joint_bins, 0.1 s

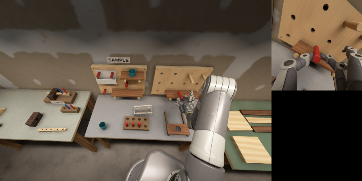R joints -5 62 -10 118 2 -95 97, 707 85 261, 87 42 -24, 48 -73 49, 17, tips 0 -22 175, 30 98 176, 0 19 178, -30 96 176. Torso joints 950. Base. Head 28 50. Camera 8 193 1045, 57 30 -77, 47 -88 0

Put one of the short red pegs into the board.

135 135 132 116 130 121 129 4 128 128 128 128 128 128 128 128 128 128 128 128 128 128 128 128 128 128
